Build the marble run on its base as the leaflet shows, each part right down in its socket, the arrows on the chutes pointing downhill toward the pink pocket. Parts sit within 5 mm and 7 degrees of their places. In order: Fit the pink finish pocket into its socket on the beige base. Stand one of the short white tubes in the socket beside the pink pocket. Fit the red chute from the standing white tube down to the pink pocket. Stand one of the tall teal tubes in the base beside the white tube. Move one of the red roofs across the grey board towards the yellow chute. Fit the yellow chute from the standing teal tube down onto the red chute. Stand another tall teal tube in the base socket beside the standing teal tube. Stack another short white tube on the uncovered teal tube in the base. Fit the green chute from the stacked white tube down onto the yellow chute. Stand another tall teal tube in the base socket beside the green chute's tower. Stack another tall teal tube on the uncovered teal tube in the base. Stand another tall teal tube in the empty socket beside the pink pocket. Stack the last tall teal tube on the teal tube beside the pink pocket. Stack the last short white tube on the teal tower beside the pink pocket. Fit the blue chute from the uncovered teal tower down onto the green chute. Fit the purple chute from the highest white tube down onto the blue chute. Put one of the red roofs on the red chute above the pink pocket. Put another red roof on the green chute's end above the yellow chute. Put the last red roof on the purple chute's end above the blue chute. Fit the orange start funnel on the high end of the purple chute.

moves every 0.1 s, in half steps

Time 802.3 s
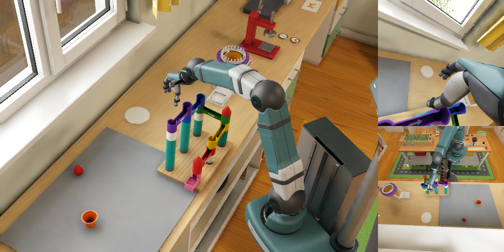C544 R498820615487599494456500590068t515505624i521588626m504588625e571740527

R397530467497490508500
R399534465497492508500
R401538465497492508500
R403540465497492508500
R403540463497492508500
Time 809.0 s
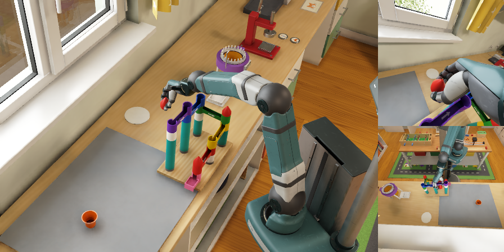C544 R496819605461592491482502598031t515522624i521568625m504568625e577735518

R591474532498518498500
R582480529500516500500
R562490522500514500500
R543496514500510500500
R525500510
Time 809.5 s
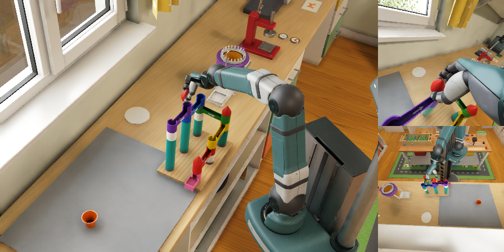C544 R515814611460592496496503600031t515522624i521568625m504568625e583733515

R514500505
Rt503519495
hold
hold
hold
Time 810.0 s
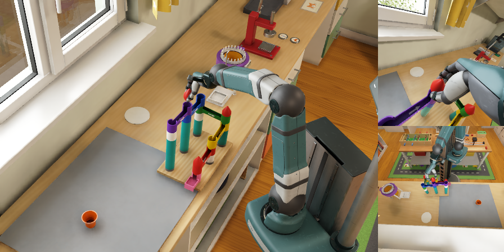C544 R518814612460592497497503600031t516522624i521568625m504568625e584733515

hold
R498514502496500498500
R496528504493498493500
R496532504
R498526502
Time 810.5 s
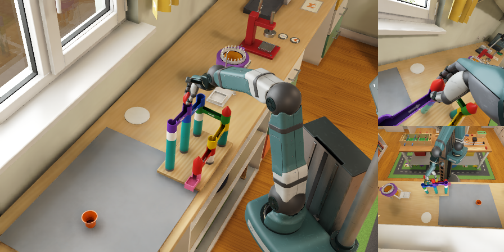C544 R517819613463593493496506600030t516522624i521568625m504568625e582734518

R502520498
R502518500
R500518500
R500516500t501519495
hold
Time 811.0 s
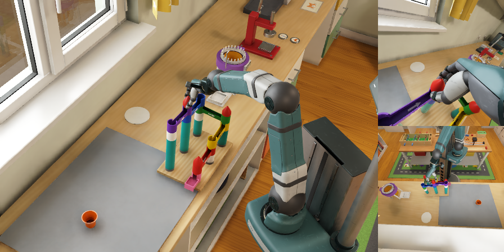C544 R517824613463593493496506600030t516522624i521568625m504568625e581734519

R500502500
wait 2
Rt500510498i499493498m500497499
R500498500t500501500i500499500m500499500
R500496500t500498500i500502500m500502500
R500494500t500496500i500504500m500504500
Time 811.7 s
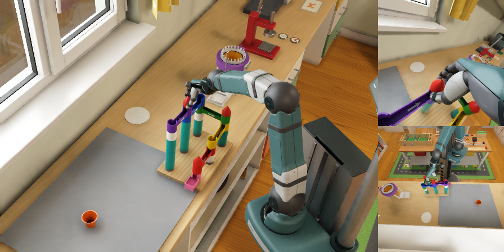C544 R517823613463593493496506600034t515520624i521570625m504569625e581734519

R498484500t500491500i500512500m500513500
R498470498t500478499i500524499m500522500
R497448494500498500500t500480500i500523500m500523500
R489434487500494498500t500486500i500515500
R465438463502484496500t500495500
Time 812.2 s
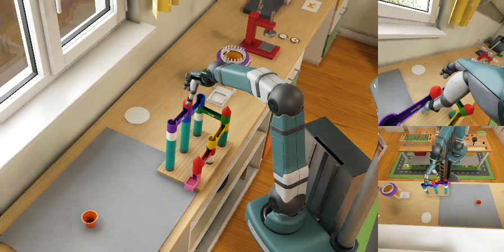C544 R516812611464593492493506600081t515498624i521595625m504595625e583733516

R441458438503474494500t500499500
R429488423505468492500
R425516421505466492500
R425536419505466492500
R425546419505466492500
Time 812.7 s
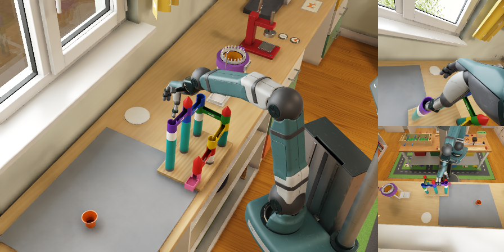C544 R500812593473595488468503595082t515498624i521595626m504596625e581732510

R427550419505468494500
R427552421505468494500
R429554421505468494500
R429556421505468494500
R431558421507468495500
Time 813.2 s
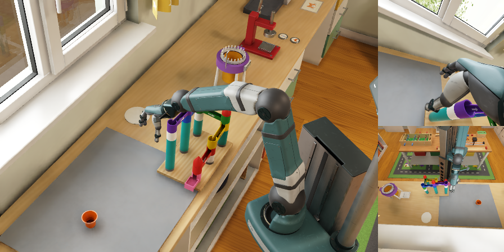C544 R481827571484598486440501580082t515498624i521595626m504596625e573734511

R431558423507468495500
R431558423506470497500
R433558424506470497500
R433558422506470497500
R433558424506470497500
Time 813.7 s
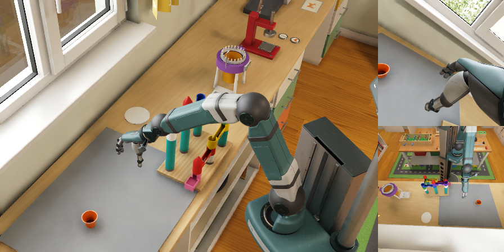C544 R464842552492599489420500560082t515498624i521595626m504596625e560739512

R433558424506470497500
R433558422506472497500
R433556422506472497500
R433554422508472499500
R431552419508472499500
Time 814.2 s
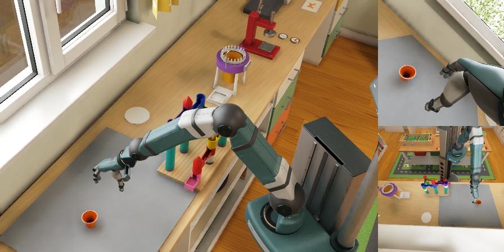C544 R447857533497600494407500536082t515498624i521595626m504596625e544749510

R433548422508472499500
R436542426506474499500
R446532435506478499500
R460522450504484500500
R473514465502490500500
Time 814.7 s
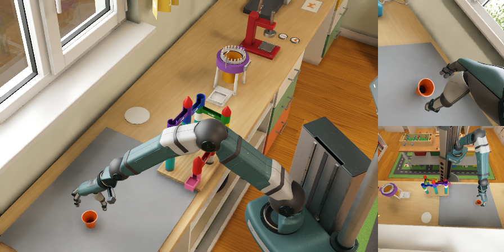C544 R433866517500600499402500517082t515498624i521595626m504596625e532759505

R484506480502494500500
R493502489
hold
hold
R500500500
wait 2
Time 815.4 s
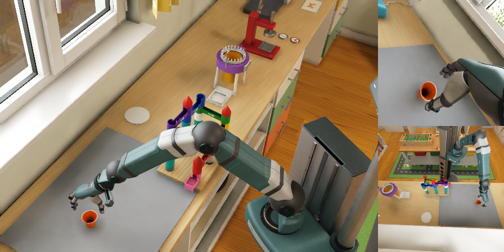C544 R432867515500600500401500515082t515498624i521595626m504596625e530761504

R500516498t500506500i500496500m500495500
R500536498
R500556498i500496500m500495500
R500564498t500505500i500496500m500495500
R500560498t500505500i500496500m500495500
